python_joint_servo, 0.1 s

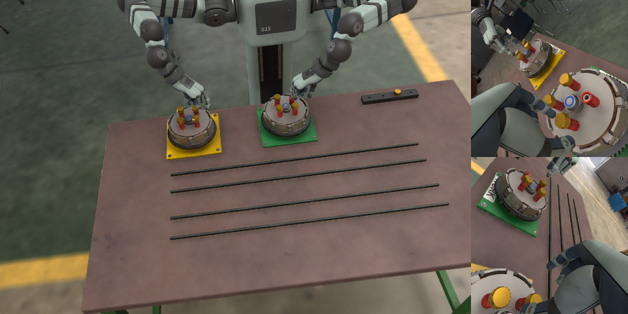R joints 160 67 27 110 49 -36 -101, 434 -306 157, -1 0 -100, 50 87 0, 35, tips 12 6 105, 12 72 106, 5 36 62, -9 34 55. L joints 113 34 80 102 51 -31 -100, 449 32 149, 0 1 -100, 5 100 1, 20, tips 15 -17 104, 13 -61 105, 5 -38 56, -8 -35 50. Torso joints 662. Base. Camera 1397 -192 1052, -63 -1 -78, 9 99 -9
right.servo_j([2.795, 1.178, 0.478, 1.914, 0.854, -0.627, -1.768])
right.gripper.move(0.035)
right.move_thumb(0.012, 0.006, 0.105)
right.move_index(0.012, 0.072, 0.106)
right.move_middle(0.005, 0.036, 0.062)
right.move_ring(-0.009, 0.034, 0.055)
left.servo_j([1.974, 0.595, 1.396, 1.772, 0.884, -0.544, -1.741])
left.gripper.move(0.020)
left.move_thumb(0.015, -0.017, 0.104)
left.move_index(0.013, -0.061, 0.105)
left.move_middle(0.005, -0.038, 0.056)
left.move_ring(-0.008, -0.035, 0.050)
torso.move(0.662)
base.move(0.000, 0.000, 0.000)

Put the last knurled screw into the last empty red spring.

right.gripper.move(0.036)
right.move_middle(0.005, 0.036, 0.061)
right.move_ring(-0.009, 0.034, 0.054)
left.servo_j([2.017, 0.778, 1.385, 1.914, 0.911, -0.512, -1.689])
left.move_thumb(0.014, -0.017, 0.104)
left.move_index(0.013, -0.062, 0.105)
left.move_middle(0.005, -0.037, 0.061)
left.move_ring(-0.008, -0.034, 0.055)
